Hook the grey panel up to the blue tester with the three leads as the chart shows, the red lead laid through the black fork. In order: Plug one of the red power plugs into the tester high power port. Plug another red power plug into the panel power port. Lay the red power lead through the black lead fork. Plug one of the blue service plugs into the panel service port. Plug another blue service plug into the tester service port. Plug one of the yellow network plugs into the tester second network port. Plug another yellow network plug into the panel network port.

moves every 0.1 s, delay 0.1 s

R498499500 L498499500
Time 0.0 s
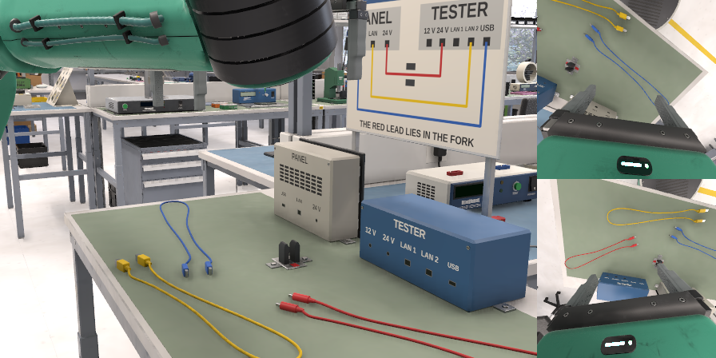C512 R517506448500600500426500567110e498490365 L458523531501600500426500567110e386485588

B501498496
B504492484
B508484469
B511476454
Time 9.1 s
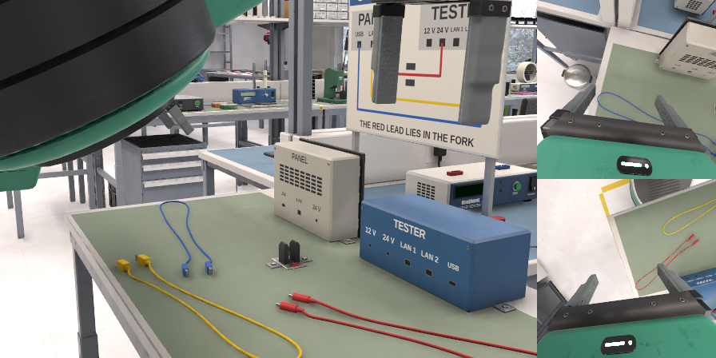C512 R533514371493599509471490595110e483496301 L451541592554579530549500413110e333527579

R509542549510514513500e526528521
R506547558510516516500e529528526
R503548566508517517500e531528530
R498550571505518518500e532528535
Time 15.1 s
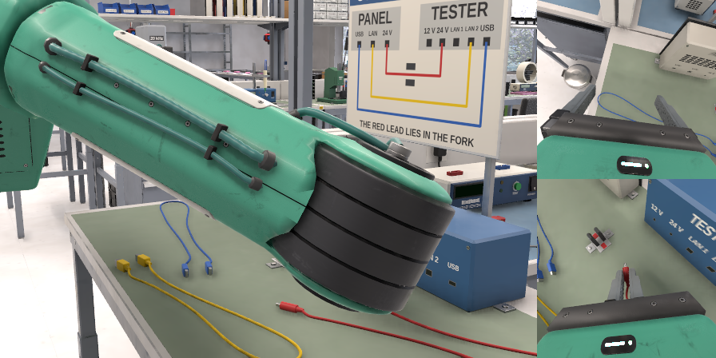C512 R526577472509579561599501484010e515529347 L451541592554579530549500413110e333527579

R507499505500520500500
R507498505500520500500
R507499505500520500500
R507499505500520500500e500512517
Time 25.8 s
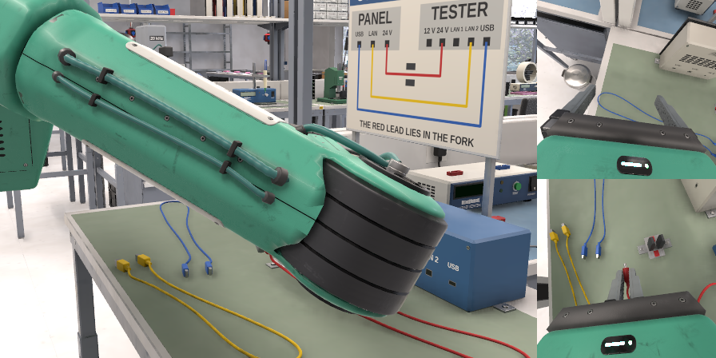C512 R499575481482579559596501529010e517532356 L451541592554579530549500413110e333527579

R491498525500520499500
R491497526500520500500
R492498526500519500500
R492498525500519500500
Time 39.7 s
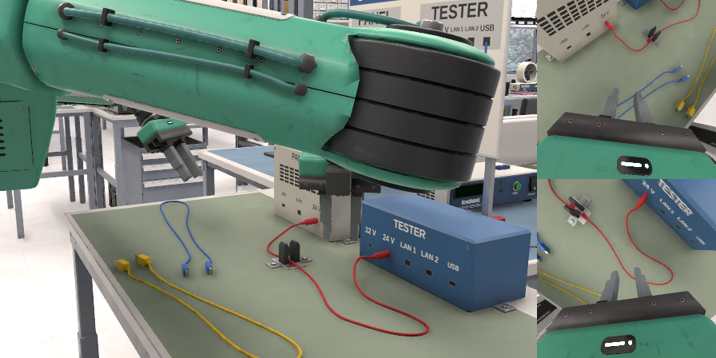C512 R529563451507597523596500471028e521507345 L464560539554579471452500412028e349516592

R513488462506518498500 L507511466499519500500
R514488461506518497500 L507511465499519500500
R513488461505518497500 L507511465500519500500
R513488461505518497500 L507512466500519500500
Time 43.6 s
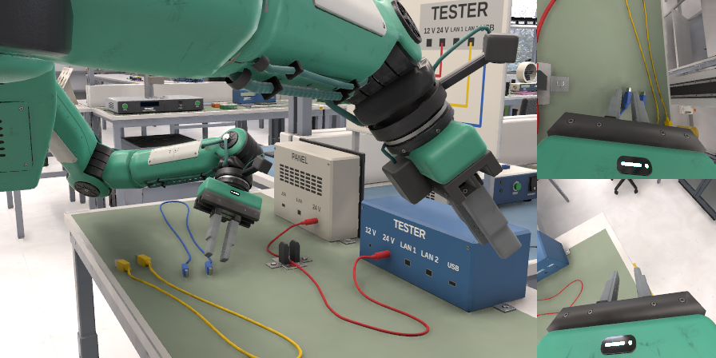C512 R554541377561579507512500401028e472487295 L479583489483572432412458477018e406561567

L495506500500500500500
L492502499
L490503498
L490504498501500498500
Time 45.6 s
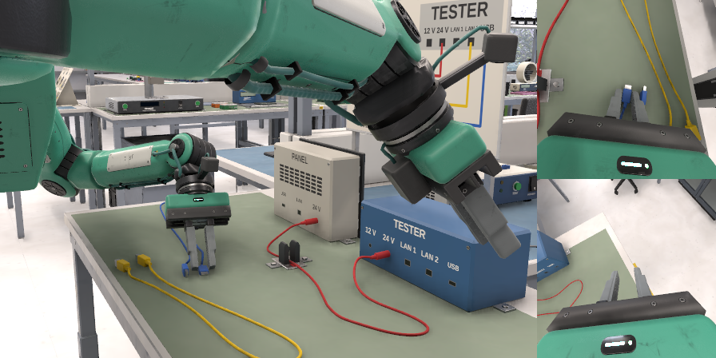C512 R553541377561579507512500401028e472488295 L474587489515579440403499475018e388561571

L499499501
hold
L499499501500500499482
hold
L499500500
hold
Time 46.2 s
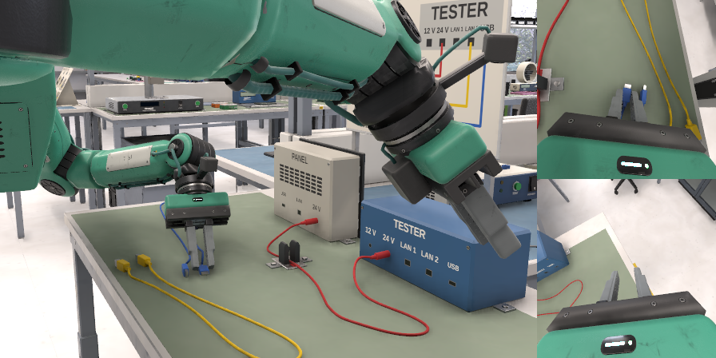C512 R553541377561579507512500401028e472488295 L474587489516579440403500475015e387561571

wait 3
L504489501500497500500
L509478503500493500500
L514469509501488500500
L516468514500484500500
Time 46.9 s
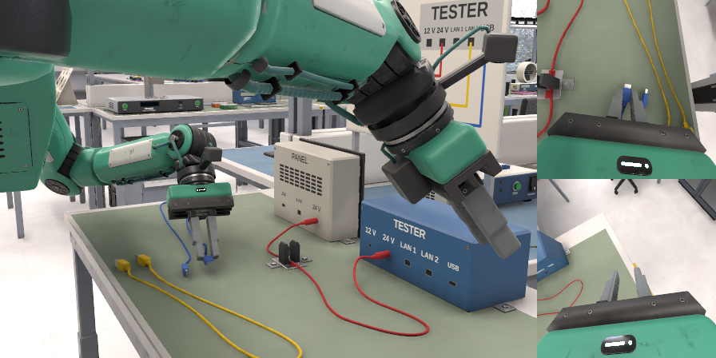C512 R553541377561579507512500401028e472488295 L478578491523579443407500462015e390560572

L515477520500482500500
L512488525500482500500
L509494527500481499500
L508496527500481499500
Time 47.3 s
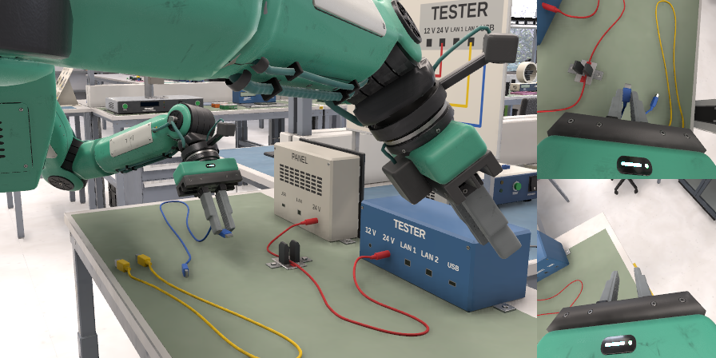C512 R553541377561579507512500401028e472487295 L483573500536579450419500442015e388558574

L508497527500481500500
L507498528501481500500
L506499529501481500500
L505500528500481499500
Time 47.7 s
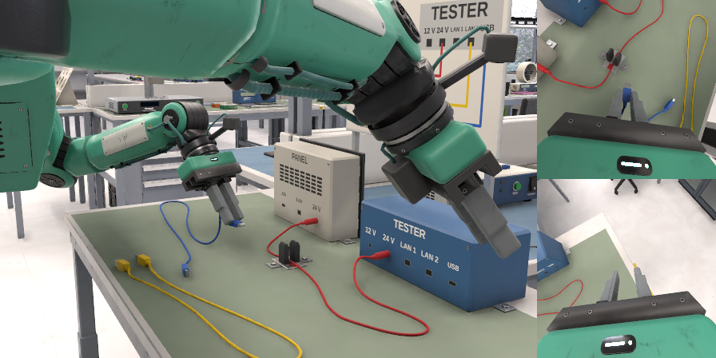C512 R553541377561579507512500401028e472488295 L487572512548579462438500421015e382557575

L505500528500481499500
L504500528501482500500e490504495
L504500529501481500500
L504501529500481500500
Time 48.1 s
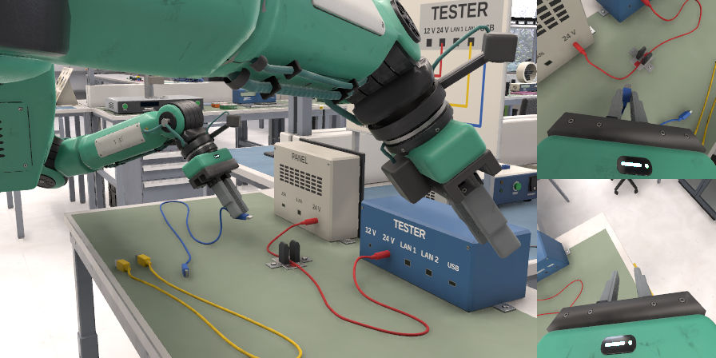C512 R553541377561579507512500401028e472487295 L489573524557579477462500407015e377558574

L504501529500481500500
L504500529501481500500
L503500529501481500500
L503500529501481500500
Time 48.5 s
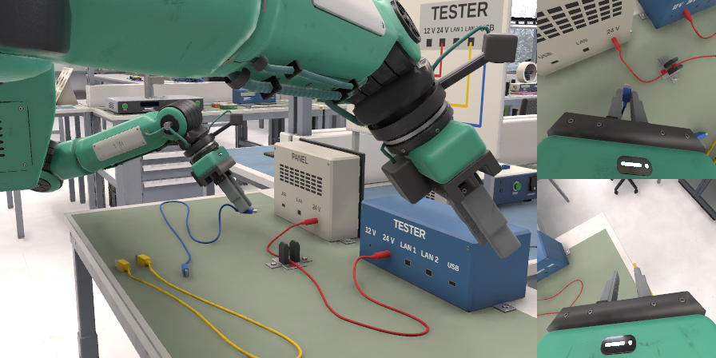C512 R553541377561579507512500401028e472487295 L491573536561579493489500401015e375559572

L502501529501481500500
L502501529501481500500
L503500529500481499500
L503500529500481499500
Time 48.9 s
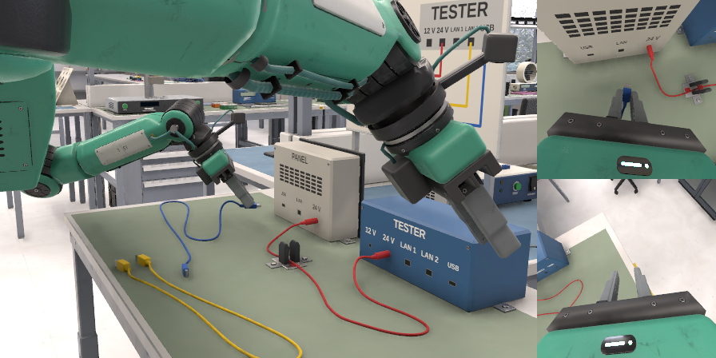C512 R553541377561579507512500401028e472487295 L493573549561579510517500401015e376562569

L502501529501481500500
L504501529501482500500
L510506527500486500500
L517511523500490500500
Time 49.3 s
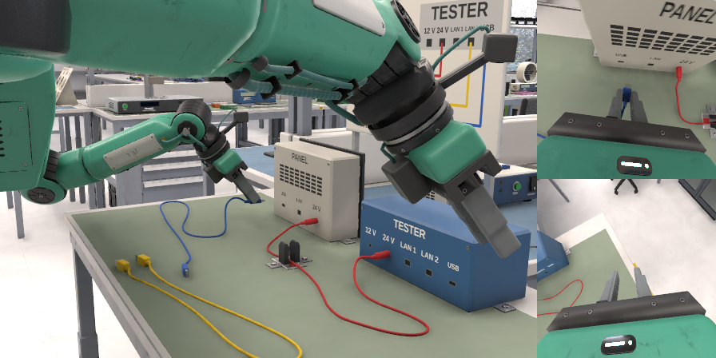C512 R553541377561579507512500401028e472487295 L496575561556579525541500409015e380565566

L518512517
L514510510
L507505505
hold
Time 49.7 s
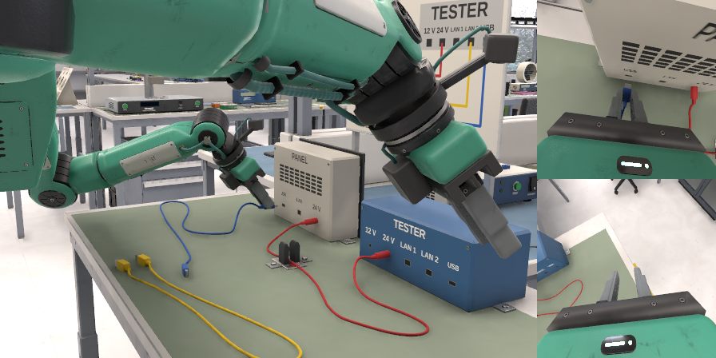C512 R553541377561579507512500401028e472487295 L502580566555579528545500411015e385566565

L499499500
hold
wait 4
L500499500
hold
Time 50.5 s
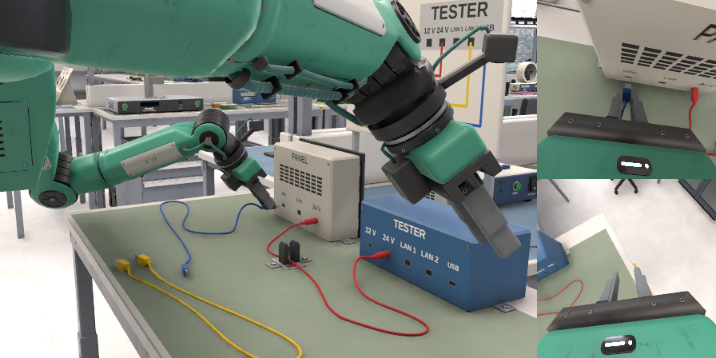C512 R553541377561579507512500401028e472487295 L502579566555579527545500411015e385566565

hold
hold
L502500503500499500500
L506500506500498500500
L507500505
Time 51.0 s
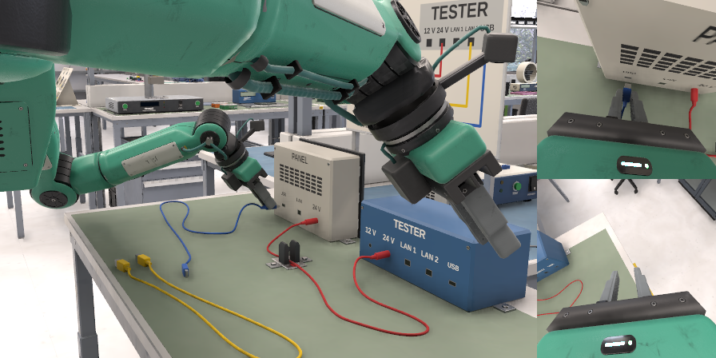C512 R553541377561579507512500401028e472487295 L503580567555579528546500411015e387566565

L505500504
L504499503
L503500503
L505500504
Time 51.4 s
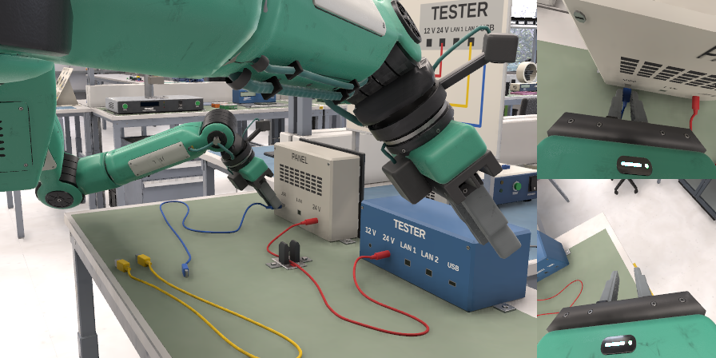C512 R553541377561579507512500401028e472487295 L506580568554579528546500411015e389566565

L506500505500500499500
L507500505
L508500506
hold
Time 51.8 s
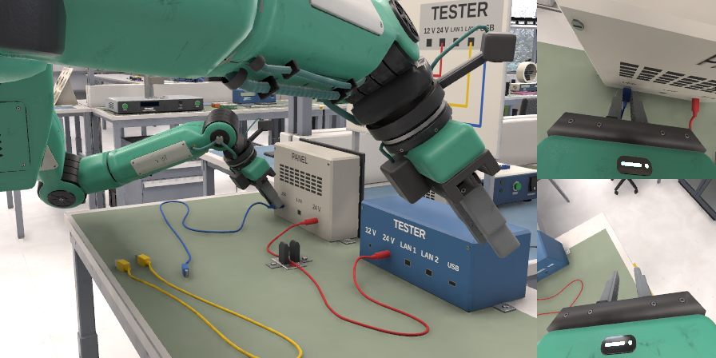C512 R553541377561579507512500401028e472487295 L507580569554580528546500411015e390566565

hold
L501500502
L497499500
hold
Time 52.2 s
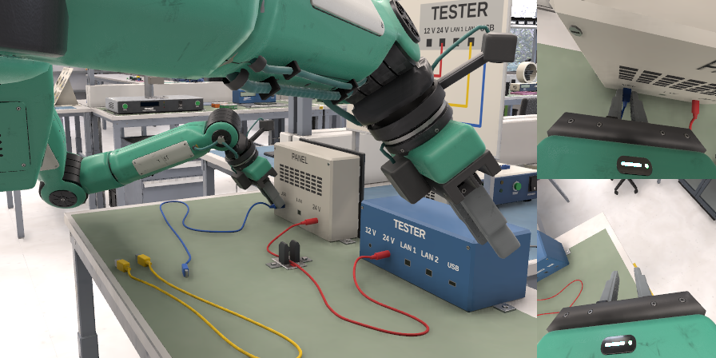C512 R554541377561579507512500401028e472487295 L507580569554579528546500411015e390566565

R498498500 L497499499
hold
hold
L498499499500500500513
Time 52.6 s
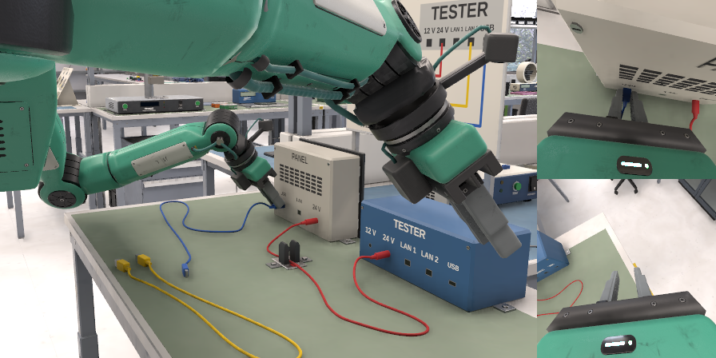C512 R553541377561579507512500401028e472487295 L507580569555579528546500411015e389566565

hold
hold
hold
L498498500
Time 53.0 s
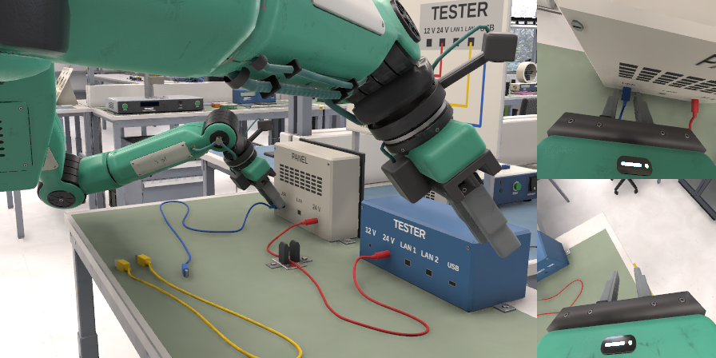C512 R553541377561579507512500401028e472487295 L507580568555579528546500411028e389566565

L493491498
L486482494
L479474486500504500500
L476471479500509500500
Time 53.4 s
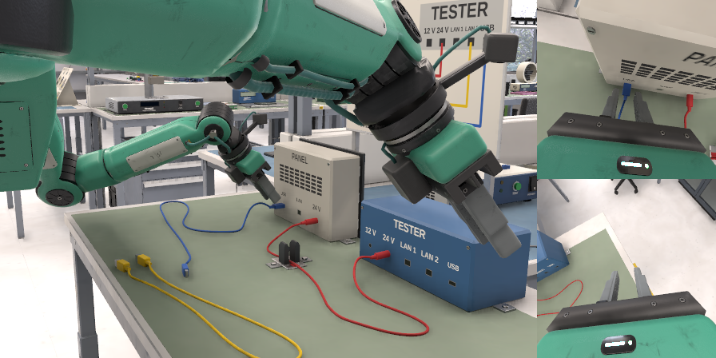C512 R553541377561579507512500401028e472487295 L502573565555579527545500410028e386565567

L479479476500513500500
L484491475500517501500
L487496475500519501500
L488496476499519500500
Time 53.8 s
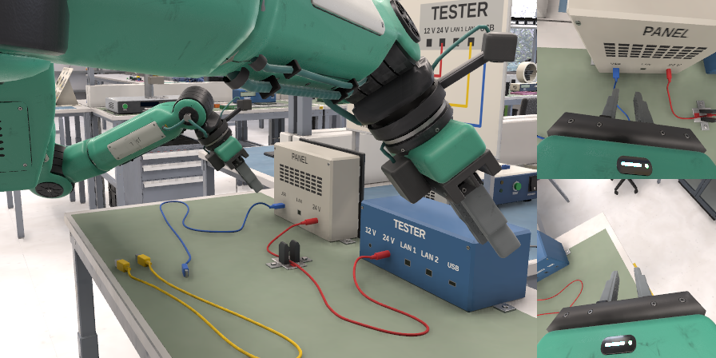C512 R553541377561579507512500401028e472487295 L495567555559579515523501403028e380560571

L488497475499519500500
L487497475499519500500
L486497475499519500500
L486497475499519500500
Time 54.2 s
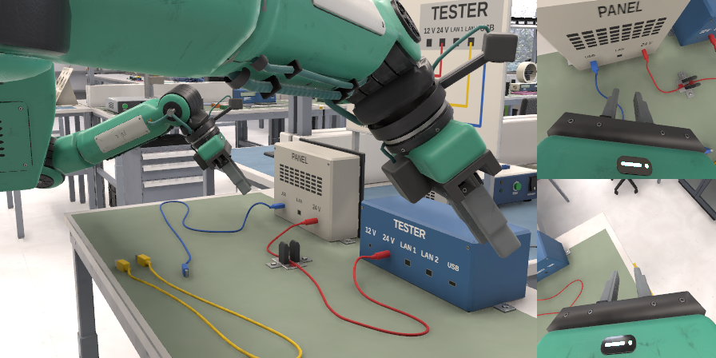C512 R553541377561579507512500401028e472487295 L489566544561579497495500400028e374556575

L487498475500519500500
L487499475500519500500
L486500475499519500500e494495504
L486501475499519500500e495495503
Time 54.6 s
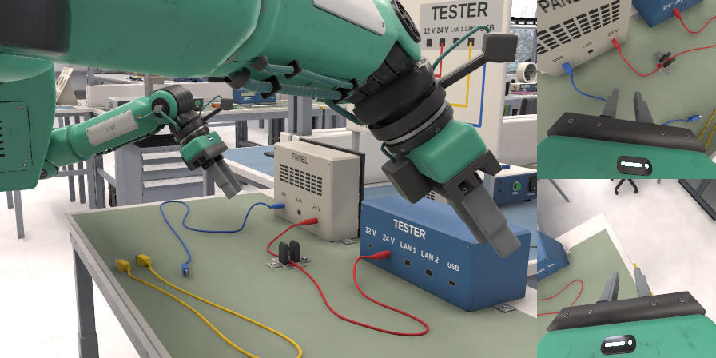C512 R553541377561579507512500401028e472487295 L484566533558579480468500405028e370552578

L486502476499518500500e497494504
L486502475499519500500
L486502475500519500500
L486503475500519500500
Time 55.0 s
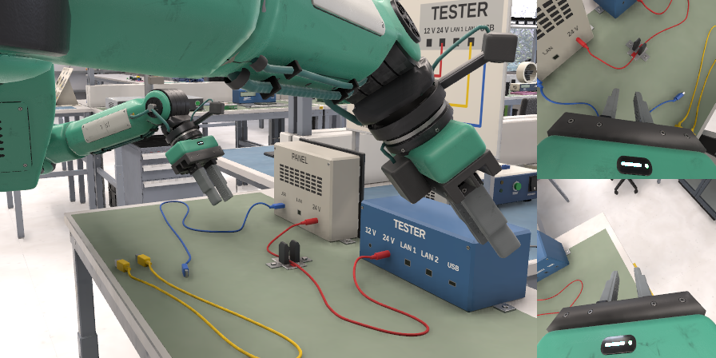C512 R553541377561579507512500401028e472487295 L478567523550579465443500418028e370550580

L486504475499519500500
L486504476499519500500
L486504476500519500500
L485505476500518500500
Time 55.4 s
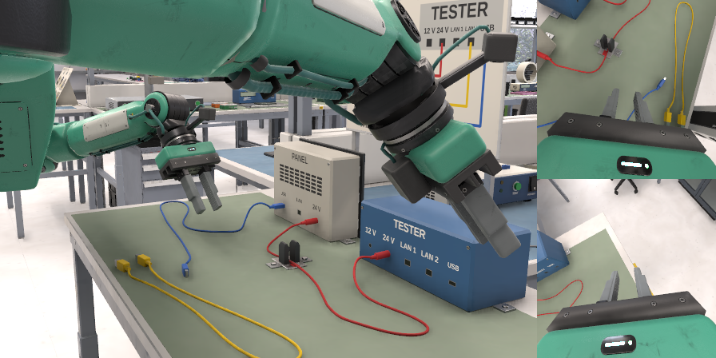C512 R553541377561579507512500401028e472487295 L473569512539579453423500437028e372550580

L485506475499519500500
L485506476499519500500
L486505477500518500500
L486505478500517500500
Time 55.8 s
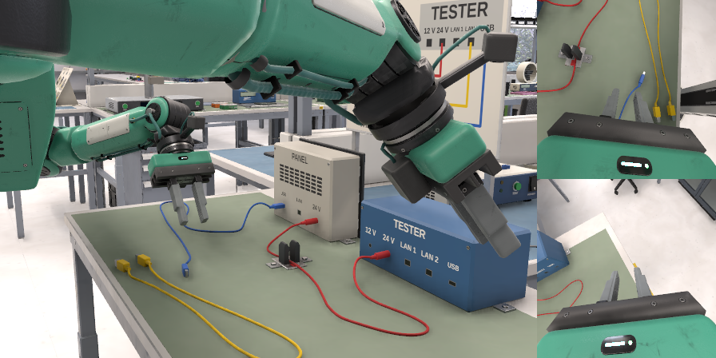C512 R553541377561579507512500401028e472487295 L467572502525579444408500460028e376552579

L488504483499514500500
L492503489499510500500
L496501495
hold
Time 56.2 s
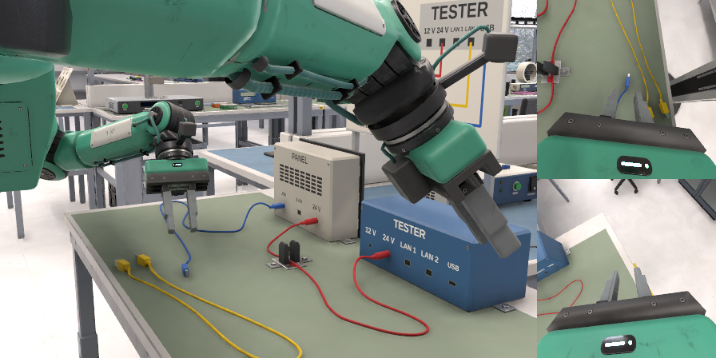C512 R553541377561579507512500401028e472487295 L464573496516579440403500474028e379554578

hold
hold
L500502498500500503490
L502505495499500507500
L504508491497500511500
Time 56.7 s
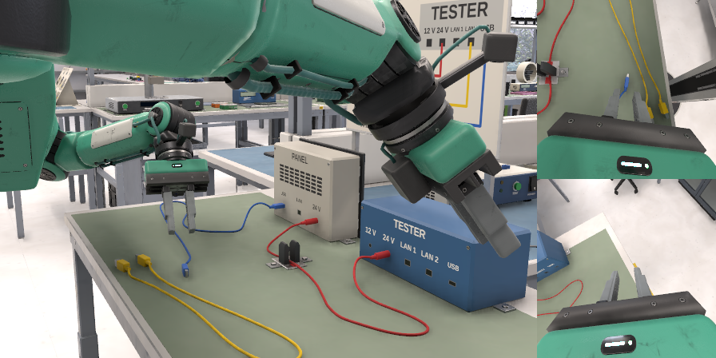C512 R553541377561579507512500401028e472487295 L464575495512579440403495474018e381555577

L505510489496500513500
L505511488496500514500
L506511488496500515500
L506511488496500515500
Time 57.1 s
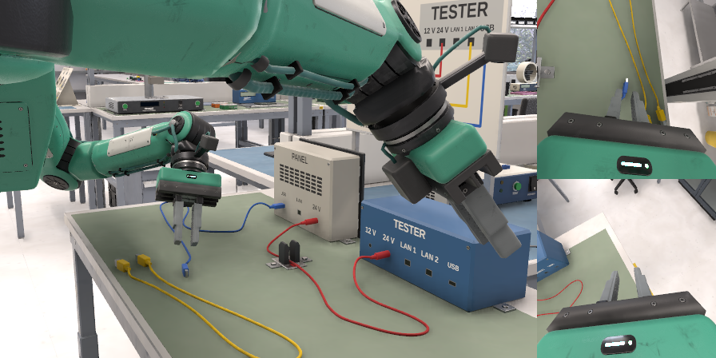C512 R553541377561579507512500401028e472487295 L466579491498577436406477475018e391560572

L505510489497500513500
L503507492498500510500
L502505495498500507500
L500507498
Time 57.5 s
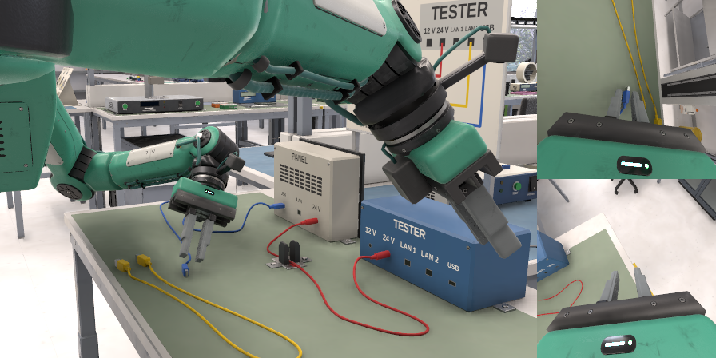C512 R553541377561579507512500401028e472487295 L469583487484572433412459477018e398563568

L498509500
L495506500
L492502499
L490502498
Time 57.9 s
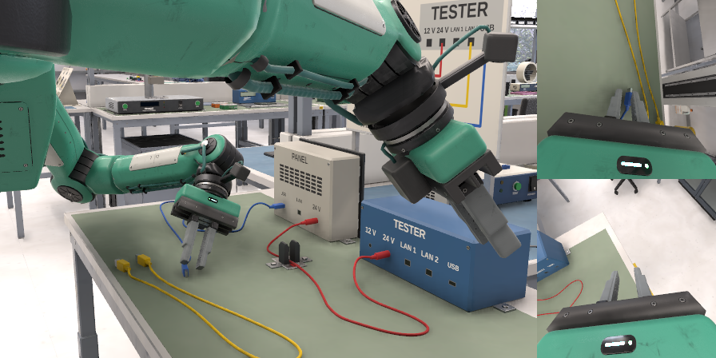C512 R553541377561579507512500401028e472487295 L468585486483571432412458477018e396563567

L490503498501500498500
L492504499502500492500
L494503500504500485500
L495502502505500481500e478498504
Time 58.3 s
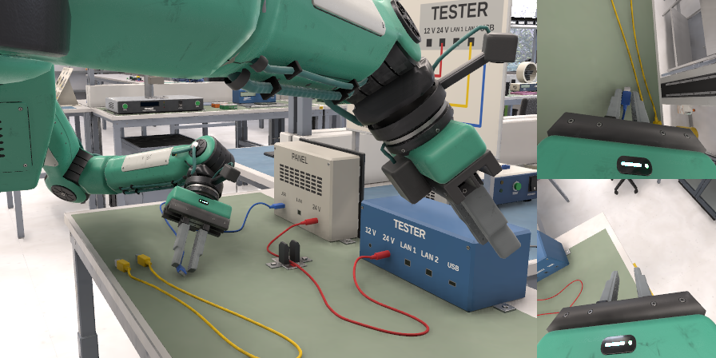C512 R553541377561579507512500401028e472487295 L465586485491575434408468476018e391563569

L496502502505501480500e476498503
L497501502505500481500
L497500501505500482500
L498500501503500489500
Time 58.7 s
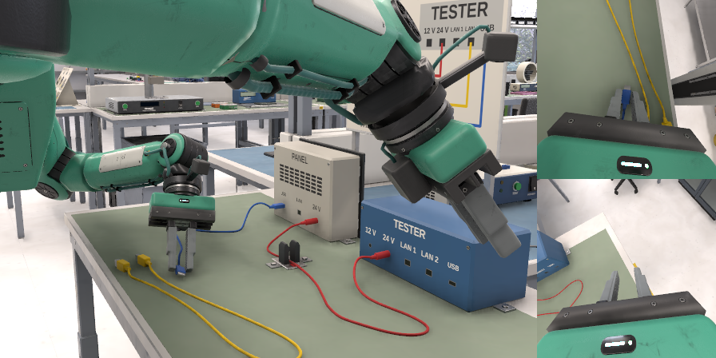C512 R553541377561579507512500401028e472487295 L464587486510579439403493475018e381562570

L498500500501500496500
hold
L499500501
hold
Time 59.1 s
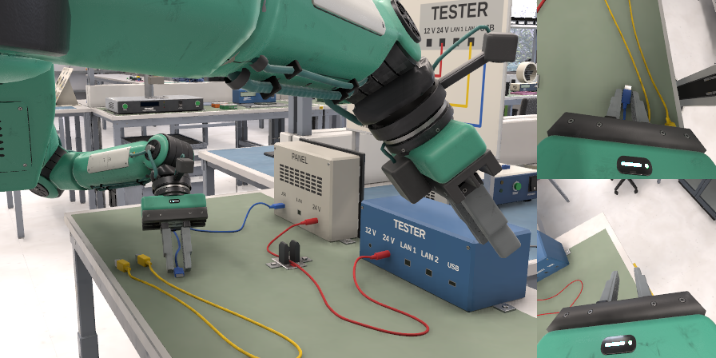C512 R553541377561579507512500401028e472487295 L464587486515579441403500475018e379561570

hold
hold
hold
L499500501
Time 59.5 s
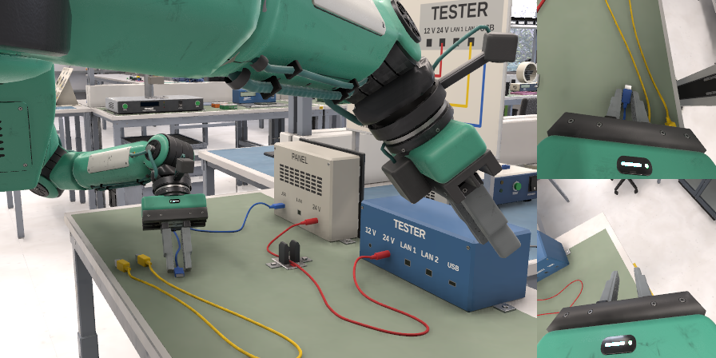C512 R553541377561579507512500401028e472487295 L464587486515579441403500475018e379561570

hold
hold
hold
L499499500500500500482
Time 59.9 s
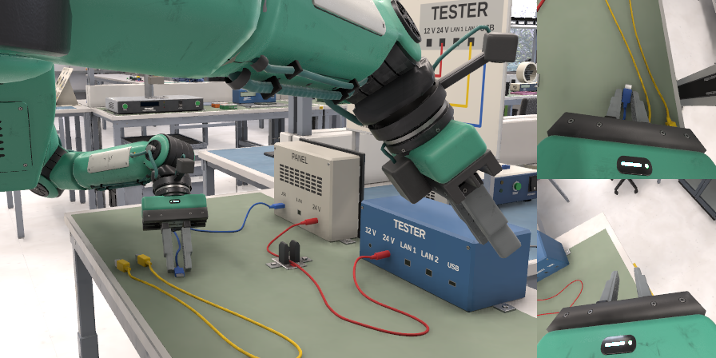C512 R553541377561579507512500401028e472487295 L464588486515579441403500475018e379561571

hold
hold
hold
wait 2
L499487501
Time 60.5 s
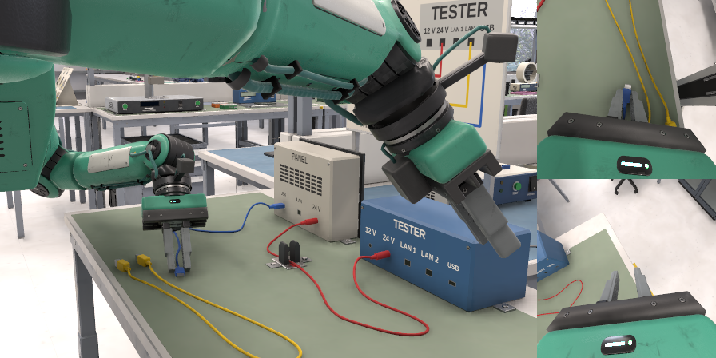C512 R553541377561579507512500401028e472487295 L464587486515579441403499475015e380561570

L501475500500499499500
L510469496500494499500
L521471492500488500500
L531480490500484500500
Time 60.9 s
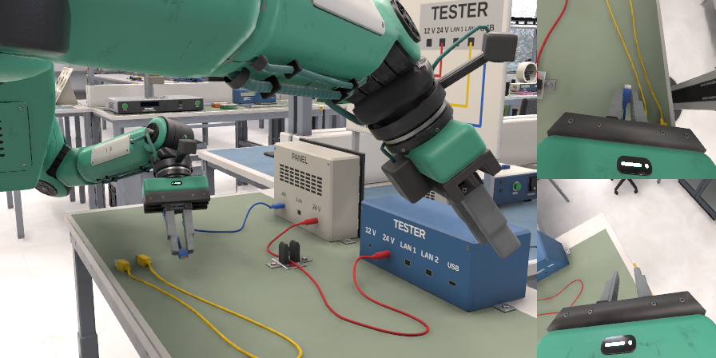C512 R553541377561579507512500401028e472487295 L468576485521579442406500466015e386562570

L535491489500482500500
L536497488500480500500
L535497489500480499500
L535497489500480499500
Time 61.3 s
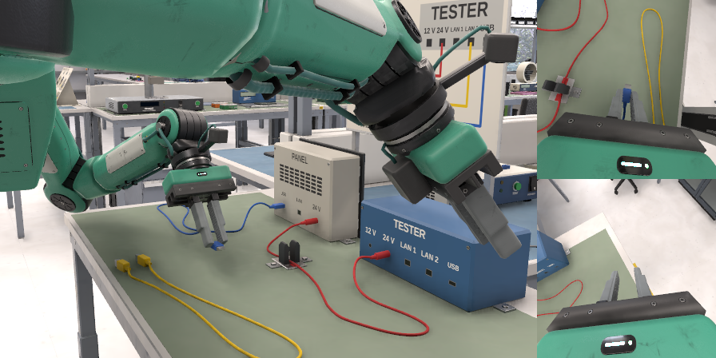C512 R553541377561579507512500401028e472487295 L484574480536579450419499442015e398569560

L535498489501480499500e526517467
L535498488501480499500e527515465
L534498488500480500500e527512465
L499502503500499501500
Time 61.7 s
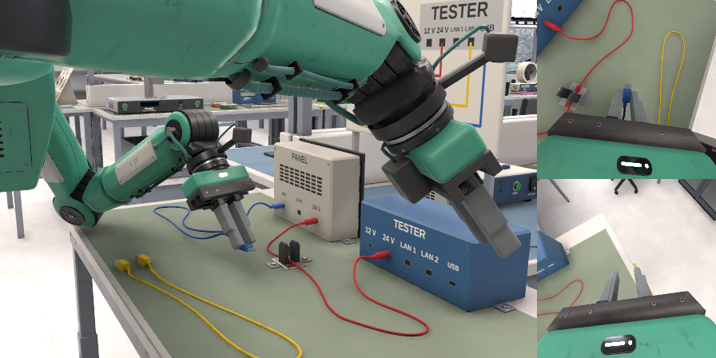C512 R554541377561579507512500401028e472487295 L492573477543579456429500430015e403573553

hold
L498500501500500500500
L498499500
hold
L499499501e503497504
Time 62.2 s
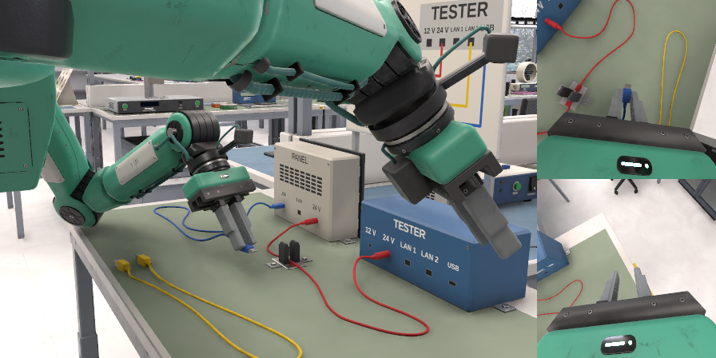C512 R553541377561579507512500401028e472487295 L492574477543580457429500429015e403573553

Le504494509
Le505491511
L498499500500500500500e504492509
hold
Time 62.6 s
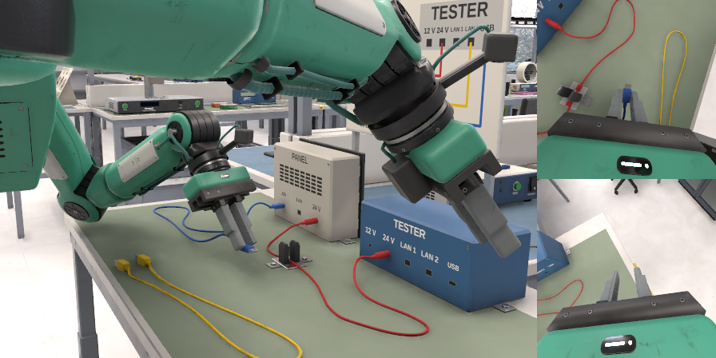C512 R553541377561579507512500401028e472487295 L492574478543579457429500429015e405570556

hold
hold
hold
Le504495507
Le510483520
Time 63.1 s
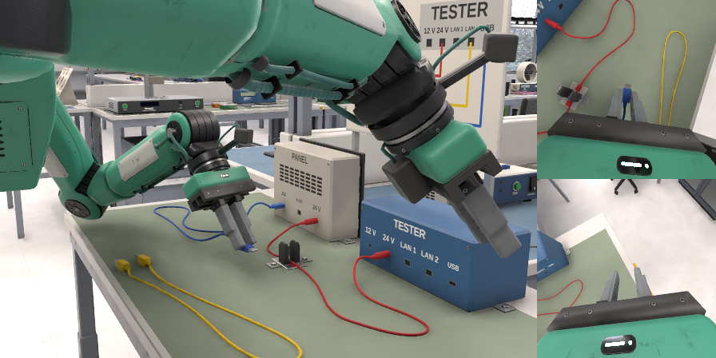C512 R553541377561579507512500401028e472487295 L492574477543580457429500429015e405569558

Le514473530
Le516468531
L499499501e517467529
L499499501e517466527
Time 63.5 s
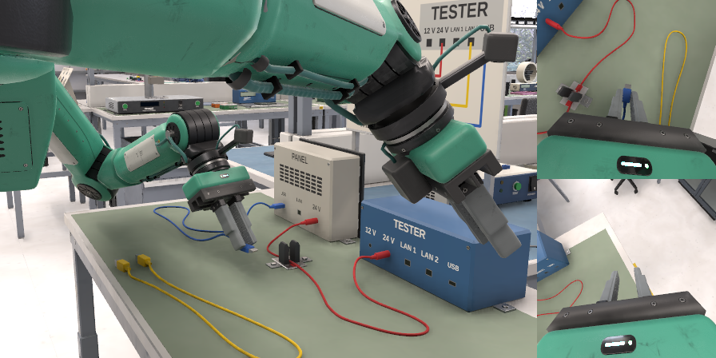C512 R553541377561579507512500401028e472487295 L492574477543580457429500429015e412557570

Le517466524
Le517465521
L499499501e517465519
Le517465517
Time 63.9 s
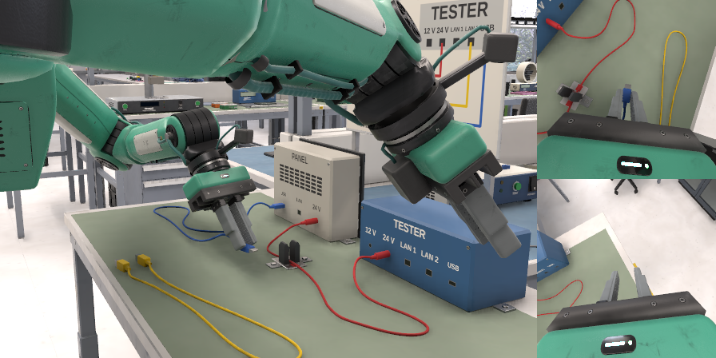C512 R553541377561579507512500401028e472487295 L492574477543580457429500429015e419542579

Le518465514
L499498501e518465512
Le518464510
Le518464508
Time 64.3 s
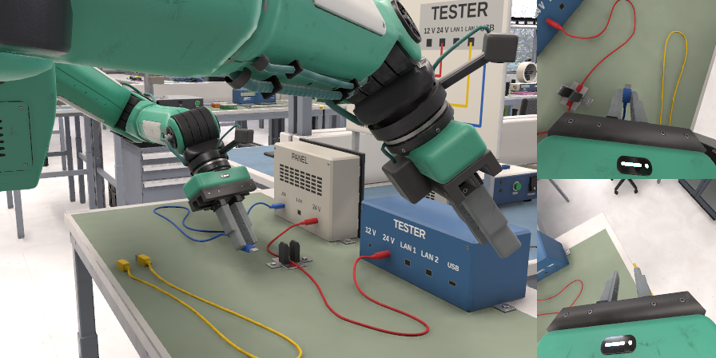C512 R553541377561579507512500401028e472487295 L492574477543580457429500429015e427527584

L499499501500499500500e518465505
Le517466504
L498499501500500500500
hold
